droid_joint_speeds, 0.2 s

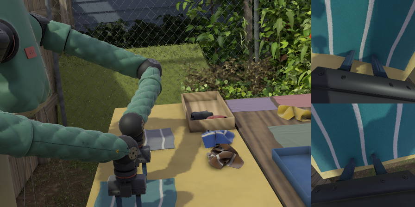R joints 58 76 -92 120 64 -65 -40, 529 -443 14, 0 0 -100, 100 0 0, 46. L joints 66 8 -101 102 63 -82 8, 531 -213 14, 0 0 -100, -100 0 0, 46. Torso joints 789. Base. Camera 711 -1589 679, -6 96 -27, 100 4 -8

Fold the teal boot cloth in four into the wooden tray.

[-0.01, -0.01, 0.00, -0.02, -0.01, 0.01, 0.00, 0.59, -0.01, 0.00, -0.01, -0.01, -0.01, 0.01, -0.01, 0.59, 0.000, 0.000, 0.000, 0.00]
